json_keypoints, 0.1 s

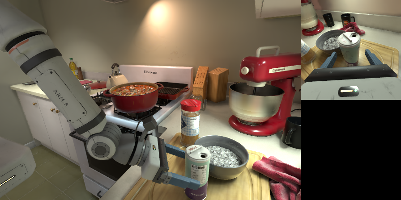R 686 298 106, 81 39 -44, 43 -90 0, 92. Camera 747 -29 418, -41 84 -35, 91 42 -6
{"arm": {"points": [588.4, 251.7, 158.7, 661.6, 348.6, 106.1, 709.9, 248.0, 106.3]}}

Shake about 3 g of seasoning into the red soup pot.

{"arm": {"points": [603.8, 260.6, 152.8, 678.5, 356.0, 101.2, 724.6, 257.7, 100.5]}}
